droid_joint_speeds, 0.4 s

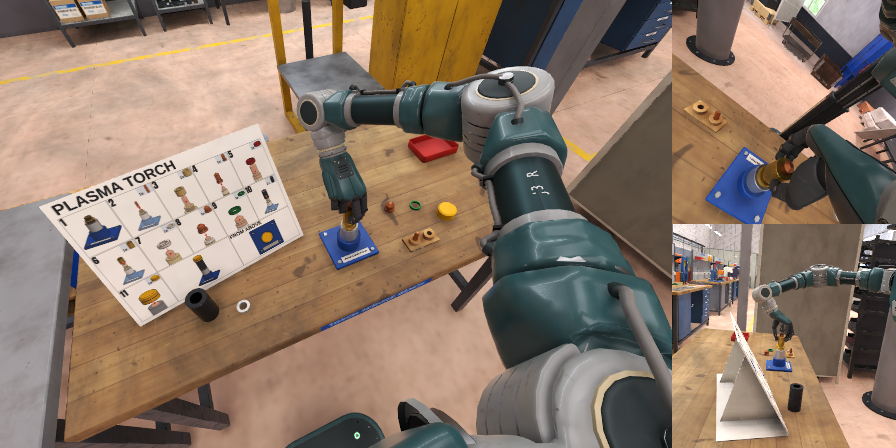R joints 91 38 -110 72 115 -104 -151, 504 -236 141, -1 0 -100, -100 -5 1, 26, tips 16 25 124, 24 66 126, 6 67 125, -10 43 56, -22 42 51. Torso joints 763. Base. Head -24 53. Camera 123 -35 656, 55 -24 -80, -40 -92 0

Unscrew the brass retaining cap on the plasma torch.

[-0.09, 0.21, 0.15, -0.04, 0.31, 0.26, 0.80, 0.65, 0.001, -0.018, 0.002, 0.001, 0.019, 0.002, 0.000, 0.015, 0.002, 0.000, 0.000, 0.000, 0.000, 0.000, 0.000, 0.000, 0.000, 0.000, 0.000, 0.00, 0.00]
